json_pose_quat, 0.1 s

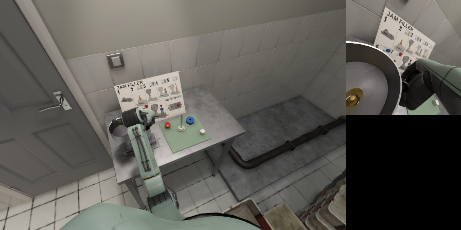R 362 537 150, 1 -1 -100, 84 54 0, 36, tips 20 28 149, 31 82 150, 8 84 149, -14 52 68. Base. Head 45 48. Camera 86 56 853, 48 47 -74, 70 -71 0
{"arm": {"position": [0.362, 0.537, 0.150], "rotation": [0.006, 0.478, 0.878, -0.001], "gripper": 0.036, "thumb": [0.020, 0.028, 0.149], "index": [0.031, 0.082, 0.150], "middle": [0.008, 0.084, 0.149], "ring": [-0.014, 0.052, 0.068]}, "base": [0.000, 0.000, 0.000], "head": [0.779, 0.837]}

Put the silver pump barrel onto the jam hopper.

{"arm": {"position": [0.362, 0.537, 0.151], "rotation": [0.009, 0.623, 0.782, -0.004], "gripper": 0.021, "thumb": [0.024, 0.053, 0.142], "index": [0.029, 0.069, 0.147], "middle": [0.007, 0.072, 0.146]}, "head": [0.777, 0.837]}
